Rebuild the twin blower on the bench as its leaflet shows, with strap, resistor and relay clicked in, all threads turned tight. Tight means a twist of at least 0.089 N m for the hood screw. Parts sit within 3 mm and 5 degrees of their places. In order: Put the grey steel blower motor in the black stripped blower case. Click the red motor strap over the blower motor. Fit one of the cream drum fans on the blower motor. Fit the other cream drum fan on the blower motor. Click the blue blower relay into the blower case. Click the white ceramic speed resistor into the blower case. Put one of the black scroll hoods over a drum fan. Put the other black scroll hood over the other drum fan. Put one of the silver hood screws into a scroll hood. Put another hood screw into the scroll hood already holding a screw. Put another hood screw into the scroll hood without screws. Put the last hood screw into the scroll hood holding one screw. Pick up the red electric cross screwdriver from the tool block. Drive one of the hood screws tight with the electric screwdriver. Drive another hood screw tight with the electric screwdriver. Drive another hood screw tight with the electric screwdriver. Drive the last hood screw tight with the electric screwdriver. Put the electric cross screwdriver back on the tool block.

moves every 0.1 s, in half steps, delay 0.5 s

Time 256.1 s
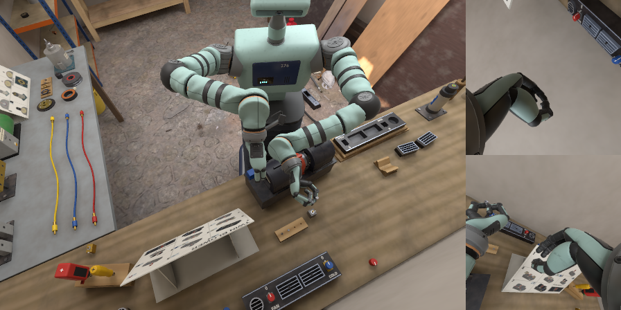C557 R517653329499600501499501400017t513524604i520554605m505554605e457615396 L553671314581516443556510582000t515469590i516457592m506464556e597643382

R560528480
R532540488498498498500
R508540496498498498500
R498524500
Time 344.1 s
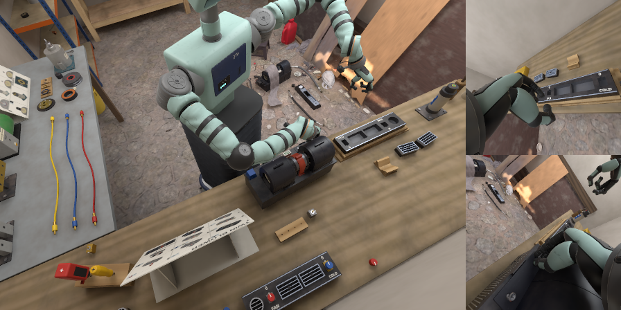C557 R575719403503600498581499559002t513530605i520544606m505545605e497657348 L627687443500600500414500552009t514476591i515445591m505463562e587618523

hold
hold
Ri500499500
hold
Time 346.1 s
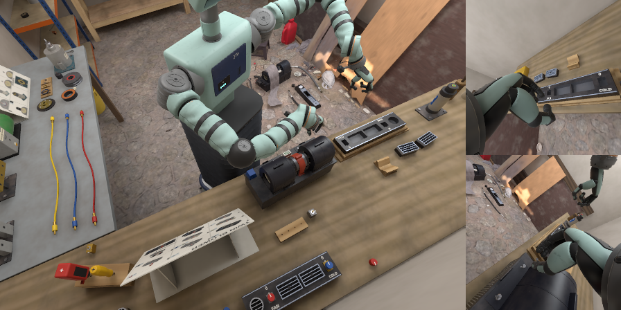C557 R574704404503600498581499559018t513524605i520554606m506554605e498648345 L627687443499600500415500552009t514476591i515445591m505463562e587618523

hold
Rm500503499
hold
hold
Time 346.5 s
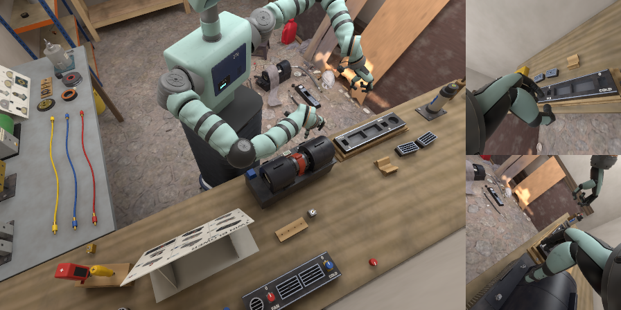C557 R574704404503600498581499559076t512495605i519585605m504581607e498648345 L627687443500600500414500552009t514476591i515445591m505463562e587618523

R492468488500504500500t500503501i500498500m500496500
R488440472500512500500t500508501i500493500m500491500
R480432446500524500500t500511501i500490500m500487500
R473436424502532500500t500506500m500494500
R469438412500536500500t500504500i500498499m500495500
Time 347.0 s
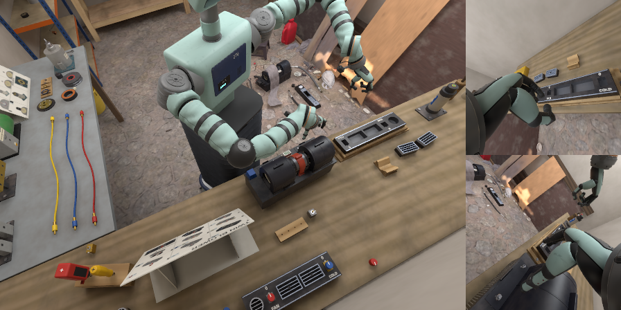C557 R574704404503600498581499559081t512489603i517587605m504589605e498648345 L627687443500600500415500552009t514476591i515445591m505463562e587618523

R467440410500538500500t500503500m500498500
R465442412500538500500t501512501i500494500m500495500
R461448412500538502500t500503500i500497500m500499500e444448468
R453454412500538502500i500501500
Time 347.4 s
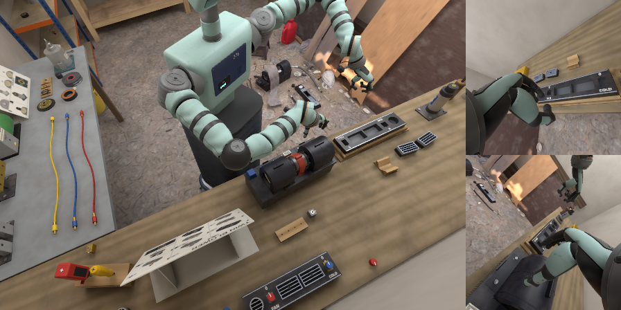C557 R571692396503600498588498548067t513498605i517577606m504579605e494641340 L627687443499600500415500552009t514476591i515445591m505463562e587618523

R447460412500538500500
R441468412500540500500
R433474412498540502500t500499500
R427480413498538502500
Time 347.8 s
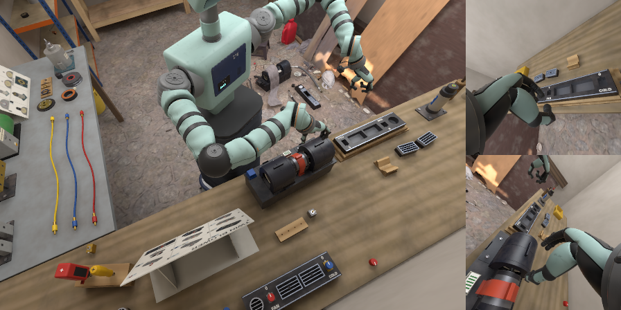C557 R564680376503600498598498521056t513505605i517573605m504575605e482631330 L627687443499600500415500552009t514476591i515445591m505463562e587618523

R423486413500538502500
R421488413500538502500
R421488413500538502500
R421488413500538502500
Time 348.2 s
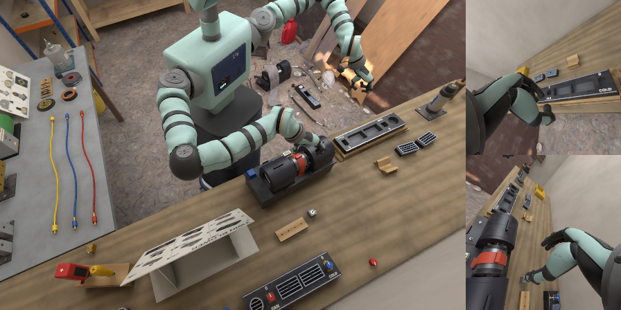C557 R551672355502600497599498488060t513503605i517576605m504576605e461621323 L627687443499600500415500552009t514476591i515445591m505463562e587618523

R421490415500538502500
R421490415500538502500
R421488413498540502500
R421488415498540500500
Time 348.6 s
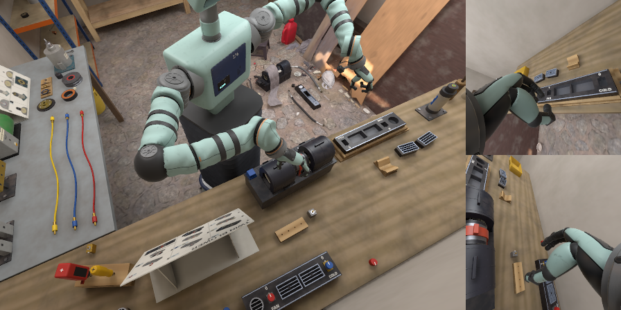C557 R536669338501600497593498463061t513503605i517576605m504576605e446618322 L627687443499600500415500552009t514476591i515445591m505463562e587618523

R421490417500538500500
R419490423500538502500
R419490429500538502500
R422492435498538500500
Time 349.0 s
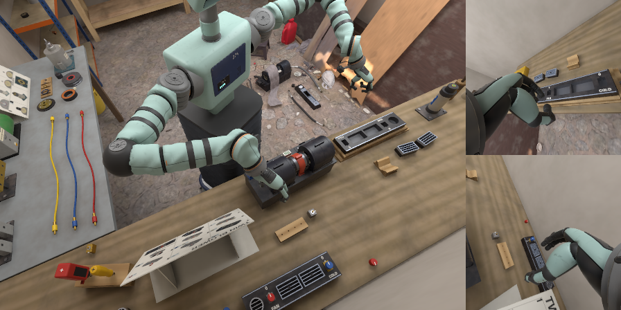C557 R519667320500600497579498438061t513503605i517576605m504576605e429614324 L627687443500600500415500552009t514476591i515445591m505463562e587618523

R422494439498538500500
R420494445500538502500
R418494451500538502500
R418496457498538502500
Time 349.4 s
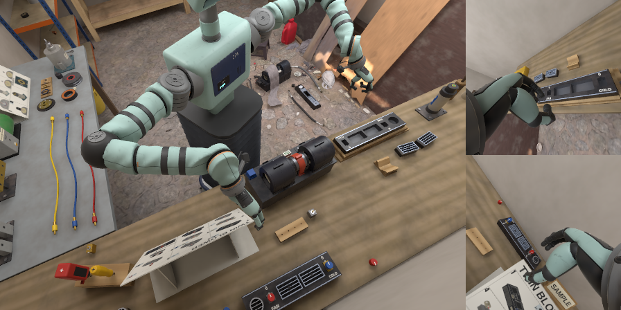C557 R499665300499600498554499416061t513503605i517576605m504576605e413611331 L627687443500600500415500552009t514476591i515445591m505463562e587618523

R418496459498538500500
R418498463500538500500
R418500465500538502500
R418498467498538502500
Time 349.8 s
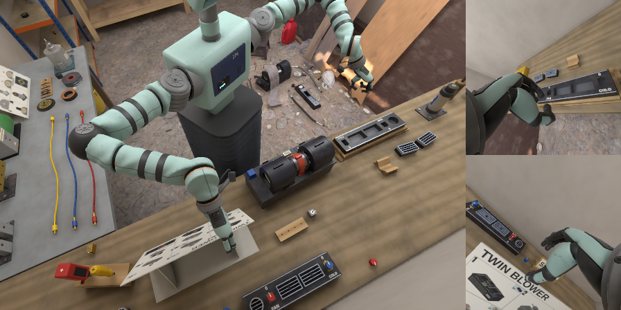C557 R482665287498600498528499404061t513503605i517576605m504576605e406609335 L627687443500600500415500552009t514476591i515445591m505463562e587618523

R418498469498538500500
R418500471500538500500
R418500471500538502500
R418498469500538502500
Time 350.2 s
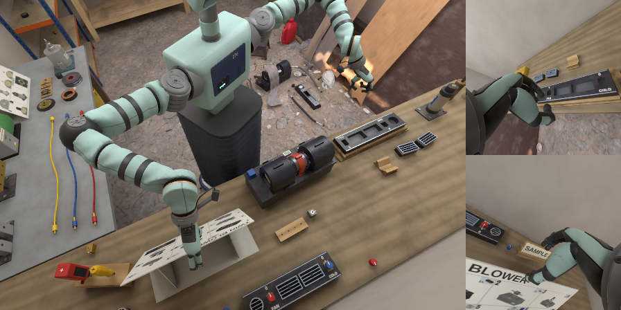C557 R466665280498600499503499400061t513503605i517576605m504576605e402608339 L627687443500600500415500552009t514476591i515445591m505463562e587618523

R418498469500538500500
R416500471498538500500
R416500471498538502500
R416500473500538502500
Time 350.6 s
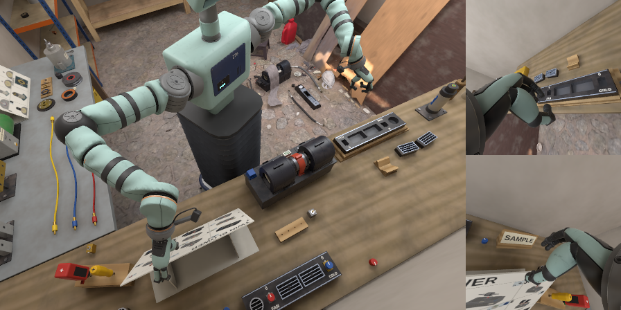C557 R446665272497600499470499404061t513503605i517576605m504576605e398606343 L627687443500600500415500552009t514476591i515445591m505463562e587618523

R416502475500538500500
R414504479498538500500
R412506485498538502500
R410510491498538502500
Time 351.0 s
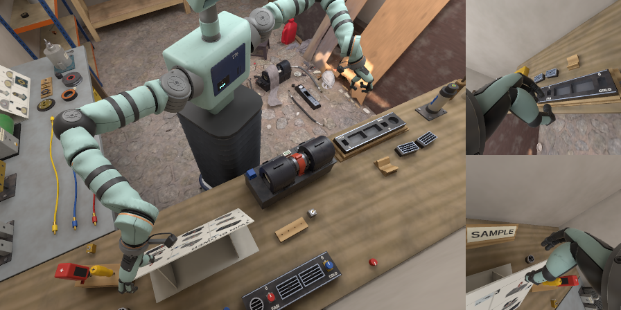C557 R427666265497600500444499417061t513503605i517576605m504576605e397606343 L627687443500600500415500552009t514476591i515445591m505463562e587618523

R406514499500538500500
R402518507498538500500
R400522513498536500500
R396528523498536500500
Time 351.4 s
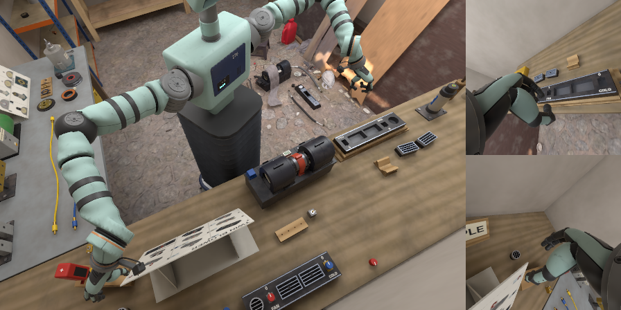C557 R411667260498600501425499434061t513503605i517576605m504576605e398607342 L627687443500600500415500552009t514476591i515445591m505463562e587618523

R390532535498538500500
R390534543498538500500
R398534543498534500500
R418526537498526500500
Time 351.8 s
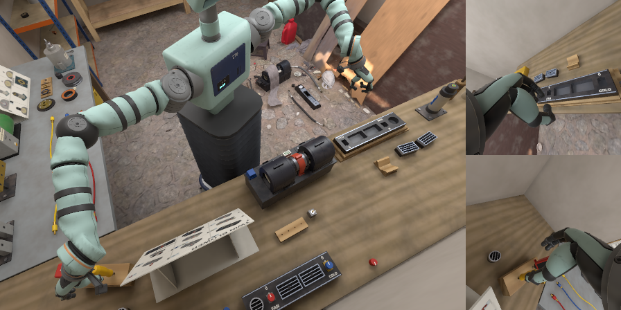C557 R390671260498600501409499458061t513503605i517576605m504576605e398608341 L627687443500600500415500552009t514476591i515445591m505463562e587618523

R444516526500518500500
R472506514
hold
hold
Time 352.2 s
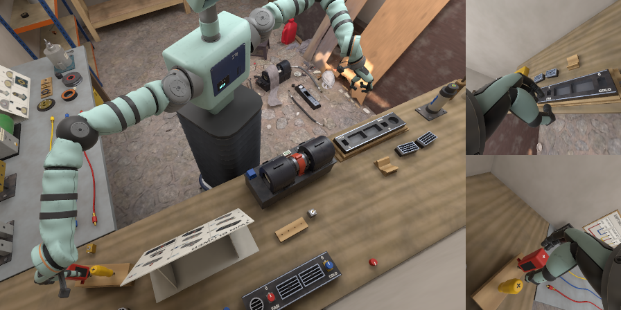C557 R366679268500600500401500486061t513503605i517576605m504576605e397610342 L626687443500600500415500552009t514476591i515445591m505463562e587618523

hold
hold
hold
hold
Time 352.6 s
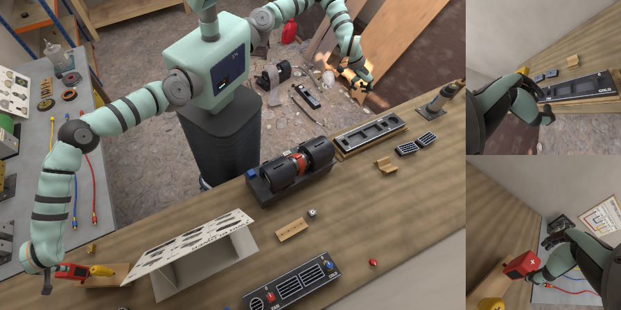C557 R356683272500600500400500497061t513503605i517576605m504576605e397612341 L626687442500600500414500552009t514476591i515445591m505463562e587618523

hold
R502498504
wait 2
R500496504
hold
R498498502
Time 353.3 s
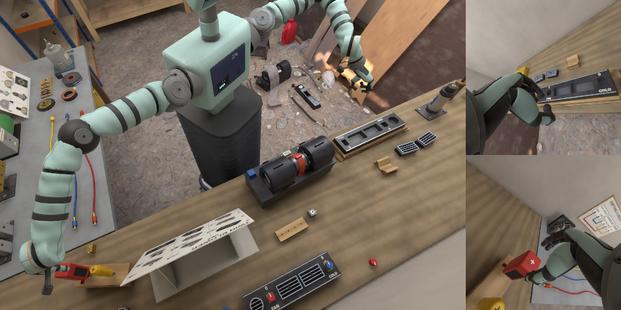C557 R356683272500600500400500496061t513503605i517576605m504576605e397612341 L626687442500600500415500552009t514476591i515445591m505463562e587618523

R496514504498502498500
R496530504
R496536504500502500500
R498538504
R500538502
R500538502
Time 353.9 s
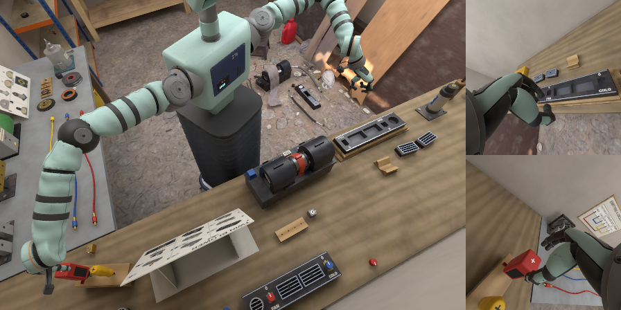C557 R356684272500600500400500496061t513503605i517576605m504576605e397612341 L627687443500600500414500552009t514476591i515445591m505463562e587618523

R500534504
R498526504
R498514502
hold
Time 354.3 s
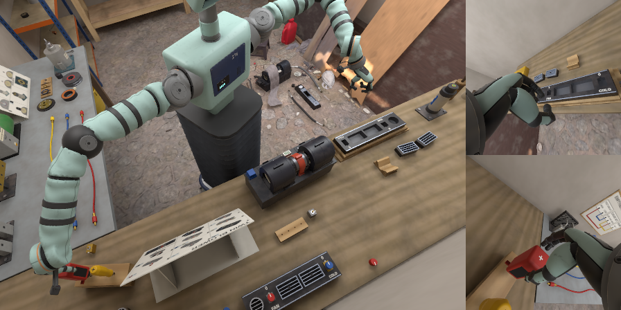C557 R356692273500600500400500498061t513503605i517576605m504576605e398616339 L626687442500600500415500552009t514476591i515445591m505463562e587618523

hold
R500496504
hold
hold
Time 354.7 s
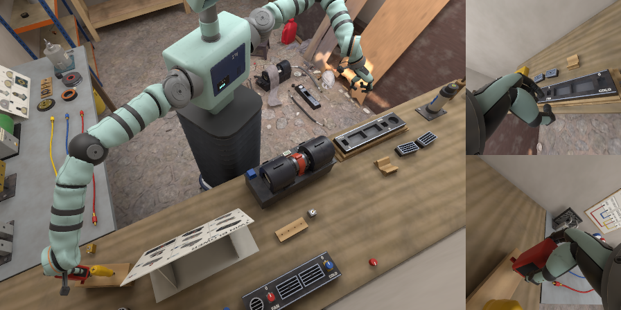C557 R356701272500600500400500498061t513503605i517576605m504576605e400621336 L627687442500600500415500552009t514476591i515445591m505463562e587618523

Rt500503500i500497500m500497500
Rt500505500i500495500m500495500
Ri500495500
Rt500504500i500495500m500495500
Rt500504500i500495500m500495500
Rt500504500i500495500m500495500
Rt500504500i500495500m500495500
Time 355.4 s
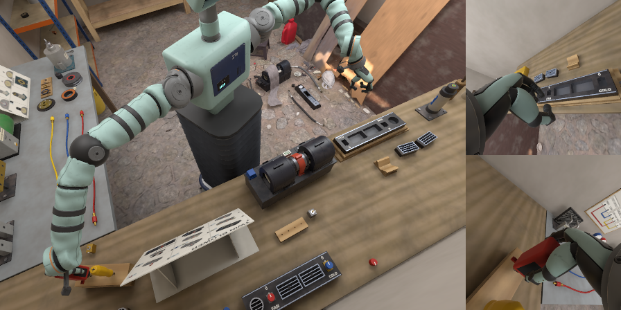C557 R356701273500600500400500498060t513503605i517575605m504575605e400621336 L627687442500600500414500552009t514476591i515445591m505463562e587618523

Rt500504500i500495500m500495500
Rt500504500i500495500m500495500
Rt500499500i500495500m500498500
Rt501509499i500495499m500498499
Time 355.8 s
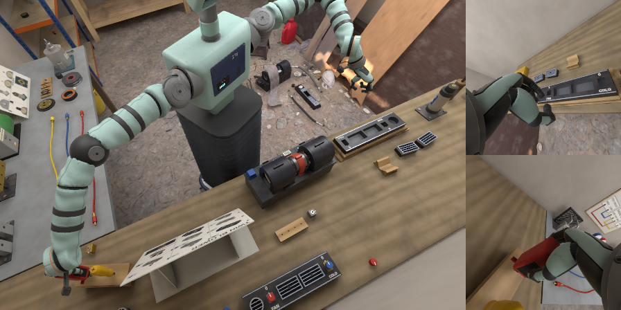C557 R356701273500600500400500498048t513509605i517569605m504569605e400621336 L627687442500600500414500552009t514476591i515445591m505463562e587618523

Rt501520496i500489497m500495498
R500494502t502529493i500485496m500492498
R500480502
R500462502t502528493i500482496m500490498
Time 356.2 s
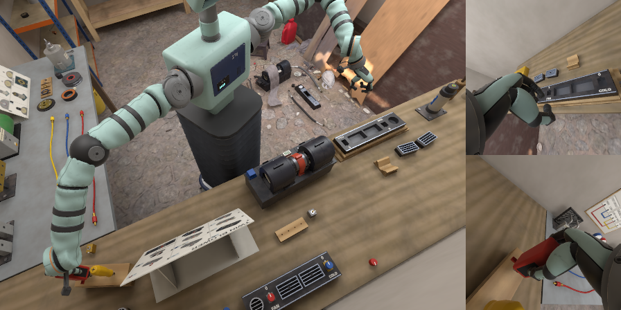C557 R356701273500600500400500498040t513511605i517563605m504563605e400621336 L627687442500600500414500552009t514476591i515445591m505463562e587618523

R500438504
R500418506
R500414506
R500420504
R500436502
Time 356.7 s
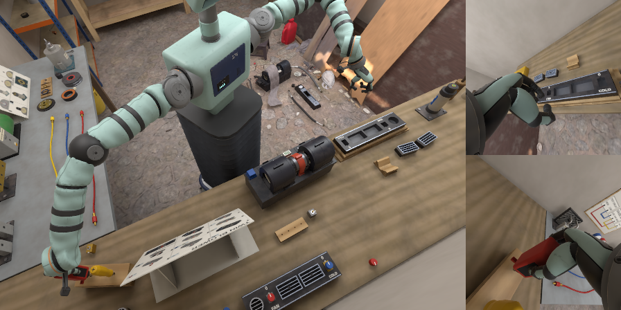C557 R356699272500600500400500498037t513514604i518562605m504563605e400621336 L626687442500600500414500552009t514476591i515445591m505463562e587618523

R500456502
R500476502
Rt504528492
R498492504
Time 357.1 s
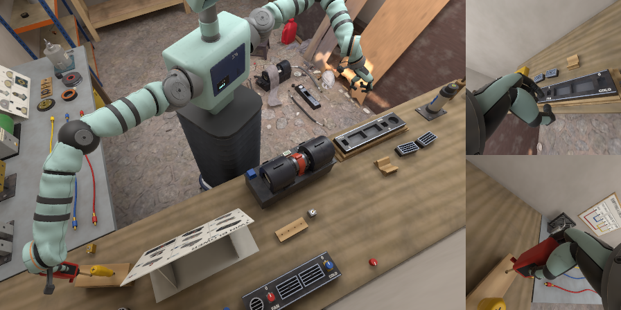C557 R356683273500600500400500498037t512513605i518562605m504563605e397612341 L626687443500600500414500552009t514476591i515445591m505463562e587618523

hold
hold
B498507492
B496519478
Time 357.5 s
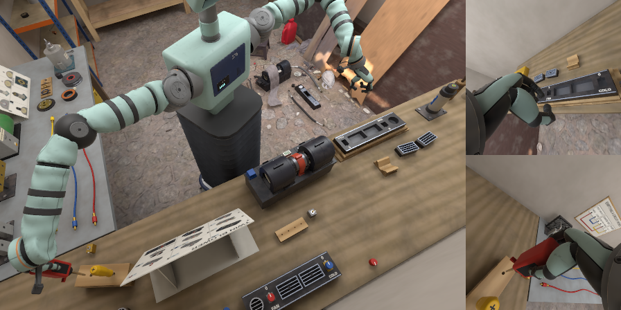C557 R356676272500600500400500498037t512513605i518562605m504563605e396609343 L626687442500600500415500552009t514476591i515445591m505463562e587618523

B494532463
B492543450
R510484518 B490552440
B489558434
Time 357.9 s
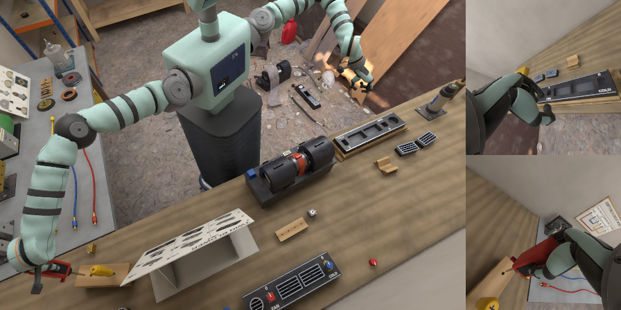C557 R354677274500600500400500499036t514514605i519562606m504563605e395609345 L627687441500600501415500553009t514476591i515445591m505463562e589618523

B489561431
B490559432
B491553438
B492546447
